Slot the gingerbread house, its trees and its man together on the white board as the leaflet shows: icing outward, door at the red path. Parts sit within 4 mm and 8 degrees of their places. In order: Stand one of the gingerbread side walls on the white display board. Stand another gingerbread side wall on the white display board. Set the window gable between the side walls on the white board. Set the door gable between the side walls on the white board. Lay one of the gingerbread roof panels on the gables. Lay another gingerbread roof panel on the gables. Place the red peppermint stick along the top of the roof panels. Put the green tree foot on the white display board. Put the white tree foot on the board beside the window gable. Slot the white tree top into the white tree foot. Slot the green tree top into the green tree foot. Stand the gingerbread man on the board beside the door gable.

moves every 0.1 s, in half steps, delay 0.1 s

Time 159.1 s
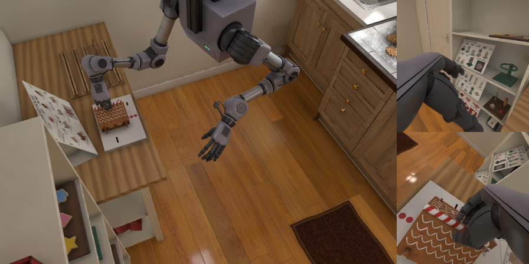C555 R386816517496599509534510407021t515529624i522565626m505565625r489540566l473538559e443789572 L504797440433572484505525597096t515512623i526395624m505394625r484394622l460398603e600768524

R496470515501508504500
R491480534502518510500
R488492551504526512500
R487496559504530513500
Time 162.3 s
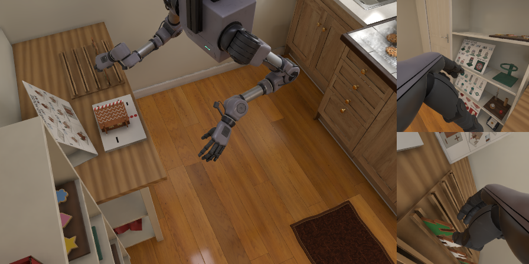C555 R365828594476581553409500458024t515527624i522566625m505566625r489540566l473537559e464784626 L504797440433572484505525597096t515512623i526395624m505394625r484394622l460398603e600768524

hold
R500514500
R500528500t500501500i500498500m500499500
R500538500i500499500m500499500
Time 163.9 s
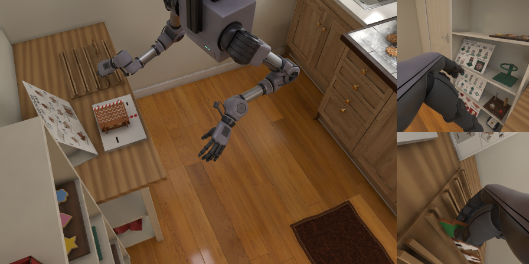C555 R365840594475580554409500458010t515534624i521558625m505560625r489540566l473538560e467787620 L504797440433572484505525597096t515512623i526395624m505394625r484394622l460398603e600768524

Rt500505500i500495500m500495500
Rt500499500i500499500m500495500
Rt500499500m500497500
Rt501508497i500496498m500498498l500500499
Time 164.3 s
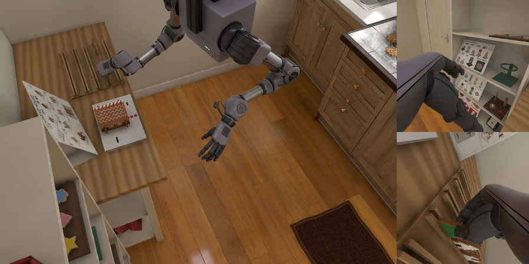C555 R365840594475580554409500458005t515535625i521555626m505555626r489540566l473538560e467787620 L504797440433572484505525597096t515512623i526395624m505394625r484394622l460398603e600768524

Rt501516494i499493497m500497497r500500497l500500497
Rt502520493i499491497m500494497
Rm500493497r500500497
Ri499490497r500500497l500500498
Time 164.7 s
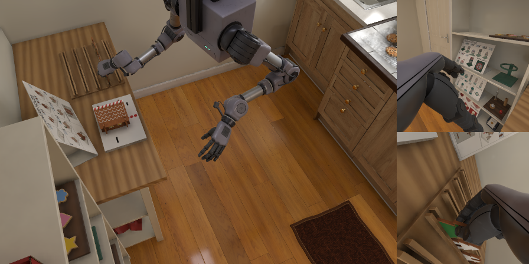C555 R365840594475580554409500458002t515538624i521555625m505555625r489540563l473538557e467787620 L504797440433572484505525597096t515512623i526395624m505394625r484394622l460398603e600768524

Rt502516494i499490496l500500498
R500496500r500500497l500500498
R500482500r500501497l500500498
R500466500
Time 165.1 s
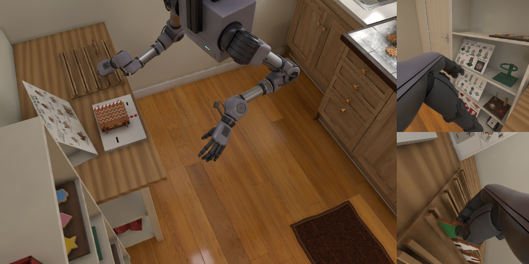C555 R365839594475580554409500458002t515538624i521555625m505555625r489540560l473538555e467787621 L504797440433572484505525597096t515512623i526395624m505394625r484394622l460398603e600768524

R502450498r500501498l500501498
R501434492500502500500
R501422480r500501498l500501498
R501414467500504500500
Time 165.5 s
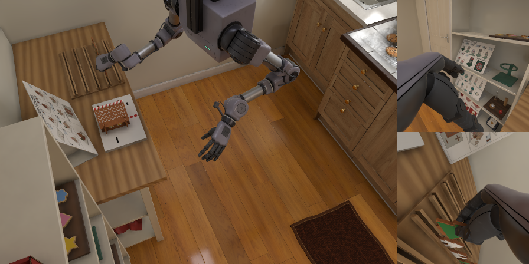C555 R366827593475580554409500459002t515538624i521555625m505555625r488541557l473539553e465785624 L504797440433572484505525597096t515512623i526395624m505394625r484394622l460398603e600768524

R502410461
R502412461500504498500r500501499l500501499
R502420465500504498500
R503428469500504500500
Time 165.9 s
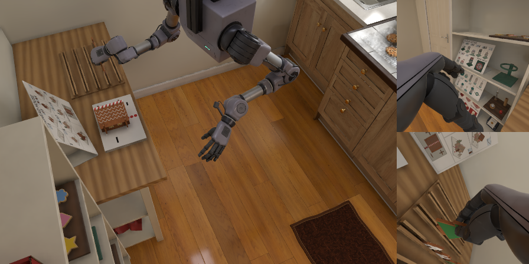C555 R366808585477581554408500461002t515538624i521555625m505555625r488542556l472539551e460786620 L504797440433572484505525597096t515512623i526395624m505394625r484394622l460398603e600768524

R502444475
R499464484
R499482492
hold
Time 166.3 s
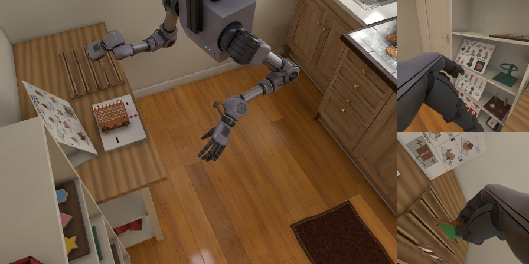C555 R366797580478581554407500462002t515538624i521555625m505555625r488543555l472540551e456789612 L504797440433572484505525597096t515512623i526395624m505394625r484394622l460398603e600768524

hold
hold
R500500500 B500501500
B502505500
B505513500
